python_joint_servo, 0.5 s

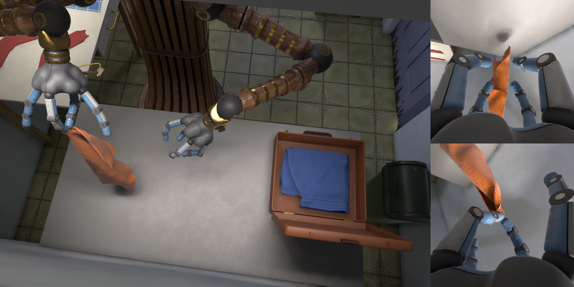R joints 36 112 -59 115 78 -100 78, 671 -56 640, 70 2 -71, 71 1 70, 1, tips 0 -11 174, 116 0 177, 0 10 173, -115 0 177. L joints 80 77 -84 133 94 -57 -57, 576 193 317, 32 -65 -69, 39 75 -53, 70, tips 0 45 179, 45 0 179, 0 -45 179, -44 0 179. Torso joints 345. Base. Camera 953 423 1477, -33 -7 -94, -15 99 -2
right.servo_j([0.634, 1.952, -1.036, 2.006, 1.367, -1.742, 1.356])
right.gripper.move(0.001)
right.move_thumb(0.000, -0.011, 0.174)
right.move_index(0.116, 0.000, 0.177)
right.move_middle(0.000, 0.010, 0.173)
right.move_ring(-0.115, 0.000, 0.177)
left.servo_j([1.397, 1.347, -1.473, 2.318, 1.648, -0.998, -0.996])
left.gripper.move(0.070)
left.move_thumb(0.000, 0.045, 0.179)
left.move_index(0.045, 0.000, 0.179)
left.move_middle(0.000, -0.045, 0.179)
left.move_ring(-0.044, 0.000, 0.179)
torso.move(0.345)
base.move(0.000, 0.000, 0.000)

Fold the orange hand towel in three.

right.servo_j([0.635, 1.952, -1.038, 2.011, 1.358, -1.739, 1.359])
right.gripper.move(0.000)
right.move_thumb(0.000, 0.002, 0.166)
right.move_middle(0.000, -0.011, 0.158)
right.move_ring(-0.116, 0.000, 0.176)
left.servo_j([1.396, 1.347, -1.473, 2.319, 1.647, -0.998, -0.994])
left.move_thumb(0.000, 0.044, 0.179)
left.move_index(0.044, 0.000, 0.179)
